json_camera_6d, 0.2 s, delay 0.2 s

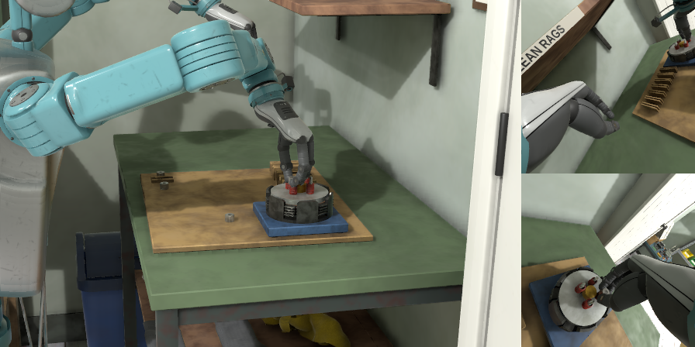R 58 6 1550, -1 95 30, 60 25 -76, 7, tips 15 36 124, 25 57 125, 6 59 125. L -41 -243 1914, 16 96 24, -95 8 31, 1, tips 16 -35 124, 16 -59 125, 7 -43 74. Base. Camera 561, 1 -96 -29
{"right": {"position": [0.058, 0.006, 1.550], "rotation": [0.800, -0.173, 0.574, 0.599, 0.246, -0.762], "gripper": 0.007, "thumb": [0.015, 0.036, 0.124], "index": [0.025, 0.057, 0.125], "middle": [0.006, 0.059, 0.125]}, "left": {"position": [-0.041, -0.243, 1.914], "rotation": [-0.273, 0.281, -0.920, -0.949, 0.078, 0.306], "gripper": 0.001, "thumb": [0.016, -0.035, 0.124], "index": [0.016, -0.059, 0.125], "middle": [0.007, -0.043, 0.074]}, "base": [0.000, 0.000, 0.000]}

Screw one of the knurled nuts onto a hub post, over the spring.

{"right": {"position": [0.059, 0.005, 1.550], "rotation": [0.878, -0.132, 0.459, 0.478, 0.263, -0.838], "gripper": 0.000, "thumb": [0.017, 0.059, 0.115], "index": [0.022, 0.048, 0.122], "middle": [0.006, 0.048, 0.120]}, "left": {"position": [-0.041, -0.244, 1.914], "rotation": [-0.274, 0.280, -0.920, -0.949, 0.078, 0.306], "gripper": 0.001, "thumb": [0.016, -0.034, 0.124], "index": [0.016, -0.059, 0.125], "middle": [0.007, -0.043, 0.074]}, "base": [0.000, 0.000, 0.000]}
